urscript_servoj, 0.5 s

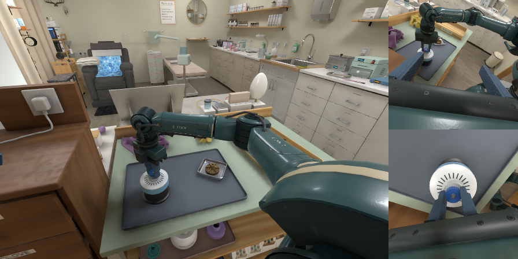R joints 74 42 -76 85 -102 92 118, 523 -244 916, -1 0 -100, -98 -21 0, 27. L joints 57 37 -32 106 -64 75 -30, 424 52 1173, -10 -93 -35, -99 7 10, 110. Torso joints 405. Base. Camera 97 -59 1356, 64 -57 -51, -66 -75 0
servoj([1.2897, 0.7407, -1.3221, 1.4766, -1.7766, 1.6091, 2.0664]) # right
rq_move(193) # right
servoj([1.0023, 0.6468, -0.5559, 1.8464, -1.1152, 1.3092, -0.5230]) # left
rq_move(0) # left
set_torso([0.405])
set_base([0.000, 0.000, 0.0000])

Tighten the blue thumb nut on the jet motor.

servoj([1.2887, 0.7358, -1.3252, 1.4714, -1.7801, 1.6124, 2.0863]) # right
rq_move(139) # right
